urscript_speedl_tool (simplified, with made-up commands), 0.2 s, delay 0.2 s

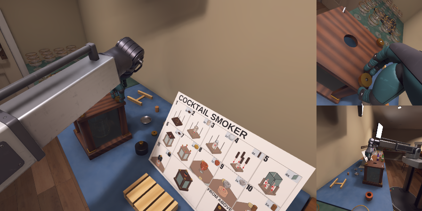R -167 375 615, 1 100 0, -62 1 78, 34, tips 15 23 122, 24 72 123, 6 72 123, -8 32 78, -19 32 71. Base. Camera 1457, -1 56 83, 100 2 0

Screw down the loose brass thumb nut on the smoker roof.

speedl(in_tool([0.000, -0.002, 0.000, 0.00, 0.00, 0.00]), a=5)
rq_move(190)
set_thumb([0.000, 0.008, 0.000])
set_index([0.000, -0.012, 0.000])
set_middle([0.000, -0.012, 0.000])
set_ring([0.000, 0.000, 0.000])
set_little([0.000, 0.000, 0.000])
set_base([0.000, 0.000, 0.00])
